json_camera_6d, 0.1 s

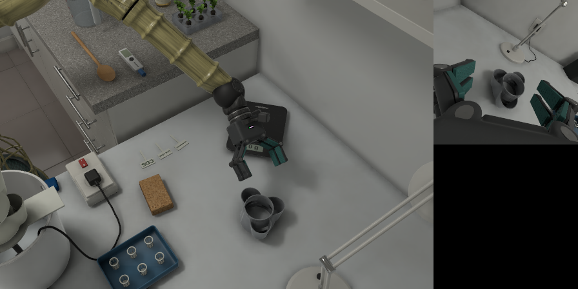R 125 70 1089, 40 91 -12, -81 29 -51, 112. Camera 1023, 0 -63 -78
{"arm": {"position": [0.125, 0.070, 1.089], "rotation": [0.427, -0.304, -0.852, -0.810, 0.289, -0.510], "gripper": 0.112}}

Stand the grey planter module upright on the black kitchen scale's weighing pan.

{"arm": {"position": [0.102, 0.075, 1.092], "rotation": [0.337, -0.208, -0.918, -0.866, 0.314, -0.389], "gripper": 0.112}}
